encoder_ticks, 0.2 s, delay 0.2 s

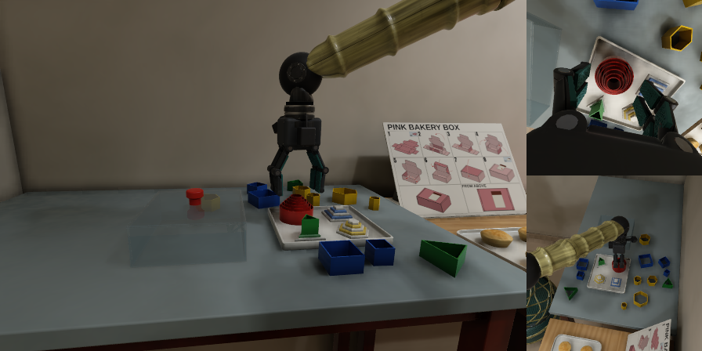R joints 133 37 42 104 -60 -66 57, 734 -210 82, 0 -1 -100, -17 -99 1, 81. Torso joints 522. Camera 234 107 233, 88 -42 -21, -42 -91 1
3557,2464,2523,3236,1364,1293,2693,81,522

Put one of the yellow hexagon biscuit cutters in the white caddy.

3583,2504,2516,3232,1363,1260,2626,81,523
